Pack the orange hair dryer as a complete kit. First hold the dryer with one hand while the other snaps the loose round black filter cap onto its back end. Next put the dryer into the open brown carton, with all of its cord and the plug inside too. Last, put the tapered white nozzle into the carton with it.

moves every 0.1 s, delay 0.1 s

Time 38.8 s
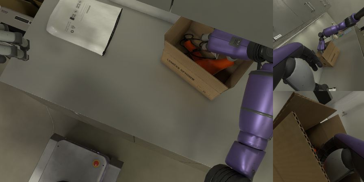C575 R593754369514592536409498541032t526551717i541610720m511609719r482574598l461573589e575708224 L402680329537591516408539491070t526467717i542370719m511370719r483429616l463432604e231670330

R502527505500496496500
R502525503500497497500
R501522502500498498500t501509498i499496499m500495498
R501514500499499498500t501503499i500499499m500498499l500501500
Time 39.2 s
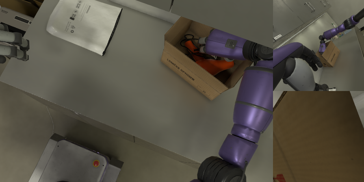C575 R594766372514592537406501534033t525551717i541609719m511609719r482574598l461573589e570710231 L402680329537591516408539491070t526467717i542370719m511370719r483429616l463432604e231670330

R501508499t501499500i500501500m500500499l500500501
Rt502498500i500502500m500501499l500500501
Rt502497500i500504500m500502499l501500500
R501505498499501500500t501496500i500505500m500503500l501500500
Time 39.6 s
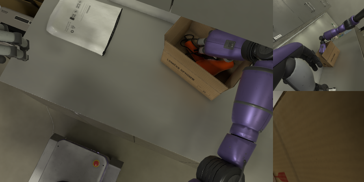C575 R594767372515592537406502533037t526548717i541611719m511612719r482575598l461573590e570710231 L402680329537591516408539491070t526467717i542370719m511370719r483429616l463432604e231670330

Rt500489500i500514500m500514500r501496505l501499503
Rt500492500i500515500m500515500r501496511l502495508
Rt500496500i500515500m500510500r500497511l502495514
Rm500500501r500499504l501497513
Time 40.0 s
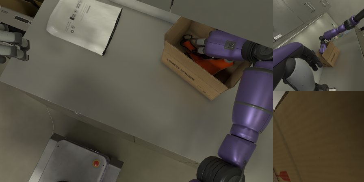C575 R594767372515592537406502533061t526539717i541624718m511627719r483570608l463568598e570711231 L402680329537591516408539491070t526467717i542370719m511370719r483429616l463432604e231670330

Ri501507501m500497500r500500504l501500511
Rr500500504l501500508
hold
Ri502504501m500498500r500500503l500500503
